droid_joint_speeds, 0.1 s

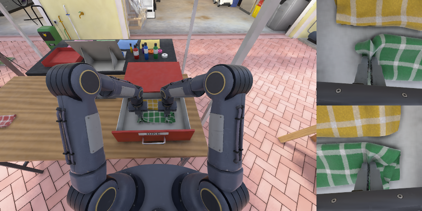R joints -23 48 -5 94 -21 46 34, 480 -53 43, 0 0 -100, 2 -100 0, 2. L joints -20 44 -11 99 -17 43 26, 477 119 44, 0 -1 -100, 2 -100 1, 5. Torso joints 465. Base. Head 0 52. Camera 49 0 693, 62 0 -78, 0 -100 0

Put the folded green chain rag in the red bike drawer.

[-0.01, 0.06, 0.00, -0.02, 0.00, -0.03, 0.02, 0.95, 0.02, 0.03, 0.00, 0.01, -0.01, -0.05, -0.01, 1.00, 0.000, 0.000, 0.000, 0.00, 0.00, 0.00]
